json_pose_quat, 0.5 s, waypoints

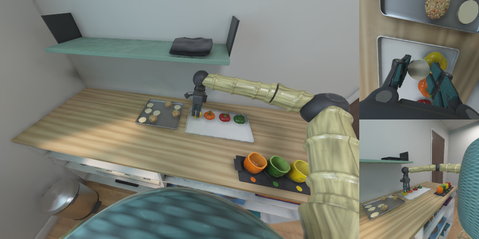R 739 15 904, 1 0 -100, 99 -13 1, 50. Base. Head 11 45. Camera 130 14 1435, 69 13 -71, 19 -98 0
{"arm": {"position": [0.739, 0.015, 0.904], "rotation": [0.004, 0.753, 0.658, 0.005], "gripper": 0.050}, "base": [0.000, 0.000, 0.000], "head": [0.188, 0.793]}

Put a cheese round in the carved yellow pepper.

{"arm": {"position": [0.669, -0.177, 0.907], "rotation": [0.005, 0.768, 0.640, -0.001], "gripper": 0.044}}
